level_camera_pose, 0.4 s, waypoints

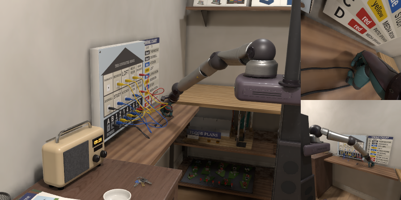R 115 627 2127, 13 99 10, -61 0 79, 7, tips 17 31 107, 18 63 107, 7 43 75, -10 40 66, -21 39 60. Base. Camera 624, 0 24 97, 100 -1 0
R529657782513599510439500579007t500500500i500500500m500500500r500500500l500500500 B500500500

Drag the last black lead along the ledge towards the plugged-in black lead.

R529657782512599510438500579000t500505500i500496501
